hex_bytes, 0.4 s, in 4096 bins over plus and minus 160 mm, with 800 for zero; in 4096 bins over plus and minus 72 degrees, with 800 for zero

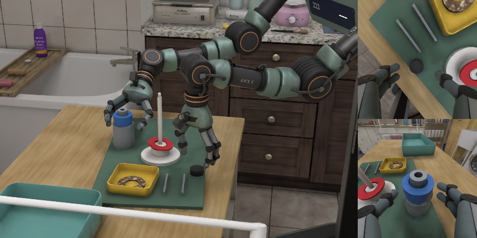R -156 677 1436, -30 47 -83, -95 -6 30, 80, tips 0 -49 146, 12 48 146, -12 48 147. L 44 694 1271, 1 100 0, -72 1 69, 72, tips 0 45 145, 12 -43 147, -12 -45 147. Base. Camera 757, 0 42 91, 100 0 0

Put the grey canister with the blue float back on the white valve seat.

8057FF80F80080080062F8008338008007CE8008007CD7FA8008008008008008006E2800800800800800800800800800800800800
